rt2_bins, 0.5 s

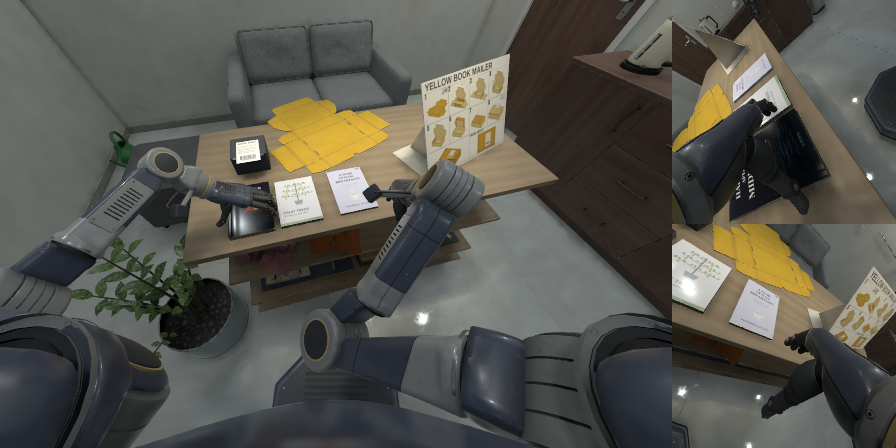R 445 -144 113, 0 0 -100, 100 0 0, 96, tips 15 -12 123, 21 106 124, 4 106 125, -13 107 122, -28 104 102. L 490 255 31, -1 0 -100, -26 96 0, 96, tips 15 29 112, 21 -125 111, 4 -127 111, -13 -127 107, -30 -123 86. Base. Head 0 54. Camera 106 2 553, 58 0 -82, 0 -100 0

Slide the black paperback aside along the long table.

0 128 128 128 128 128 128 0 128 128 128 128 128 128 128 128 128 128 128 128 128 128 128 127 129 120 130 126 128 0 128 128 128 128 128 128 128 128 128 128 128 128 128 128 128 128 128 128 128 128
